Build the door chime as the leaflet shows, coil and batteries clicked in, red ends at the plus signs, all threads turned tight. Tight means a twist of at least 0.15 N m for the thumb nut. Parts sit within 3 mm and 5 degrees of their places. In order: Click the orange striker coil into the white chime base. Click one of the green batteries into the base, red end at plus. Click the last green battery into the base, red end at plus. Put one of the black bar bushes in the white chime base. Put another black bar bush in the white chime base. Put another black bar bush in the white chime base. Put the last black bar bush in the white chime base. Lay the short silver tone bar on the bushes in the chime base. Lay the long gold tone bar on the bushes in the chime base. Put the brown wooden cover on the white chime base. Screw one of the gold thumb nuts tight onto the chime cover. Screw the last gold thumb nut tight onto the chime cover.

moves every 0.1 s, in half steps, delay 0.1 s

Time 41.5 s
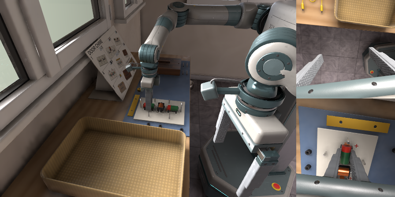C537 R502644424499600500519500598025e537557499 L548597314500600500494500600128e622552279

R502504501
R503492503
R503490503
hold
hold
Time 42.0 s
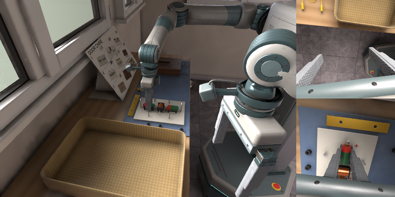C537 R502644424499600500519500598025e537557500 L547598314500600500494500600128e622552279

R502490501
hold
hold
R502504501
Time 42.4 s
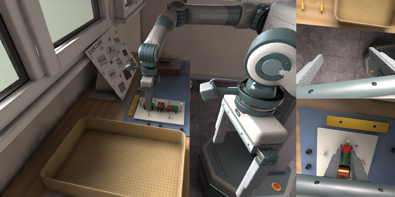C537 R502643424500600500519500598025e537557500 L547598314500600500494500600128e622552279

R502510501500500500512
R502510501
hold
R501502502
